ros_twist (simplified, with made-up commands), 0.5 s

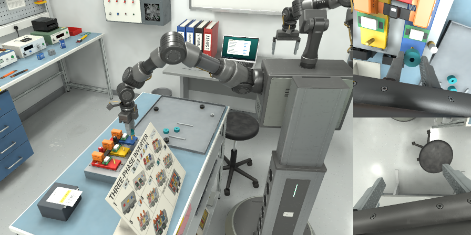R 457 -3 347, 0 0 -100, 0 100 0, 110. L -44 786 129, -1 0 -100, 98 -19 -1, 31. Base. Camera -1118 423 928, 83 10 -55, 11 -99 -3

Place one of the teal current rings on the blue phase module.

right_twist: {linear: {x: 0.000, y: 0.000, z: 0.000}, angular: {x: 0.00, y: 0.00, z: 0.00}}
right_gripper: {position: 0.110}
left_twist: {linear: {x: -0.001, y: 0.001, z: -0.065}, angular: {x: 0.00, y: 0.00, z: 0.00}}
left_gripper: {position: 0.001}
cmd_vel: {linear: {x: 0.000, y: 0.000}, angular: {z: 0.000}}
